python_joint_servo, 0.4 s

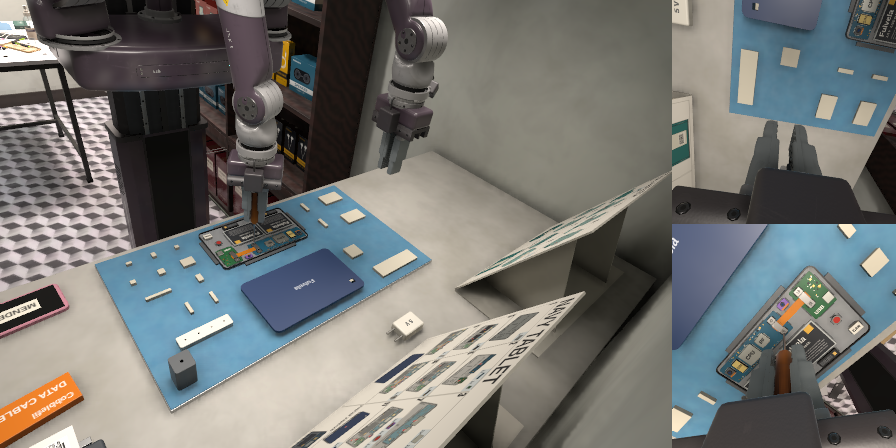R joints -27 37 39 90 -1 14 66, 389 -16 98, 0 -1 -100, -61 -79 0, 16. L joints 0 28 38 71 -1 42 -90, 514 201 217, 0 0 -100, -100 1 0, 14. Torso joints 872. Base. Camera 932 -361 578, -55 58 -60, 64 75 14
right.servo_j([-0.479, 0.647, 0.675, 1.566, -0.010, 0.245, 1.151])
right.gripper.move(0.016)
left.servo_j([0.005, 0.487, 0.661, 1.243, -0.014, 0.742, -1.575])
left.gripper.move(0.014)
torso.move(0.872)
base.move(0.000, 0.000, 0.000)

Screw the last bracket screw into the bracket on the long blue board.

right.servo_j([-0.484, 0.654, 0.668, 1.569, -0.017, 0.240, 0.198])
right.gripper.move(0.009)
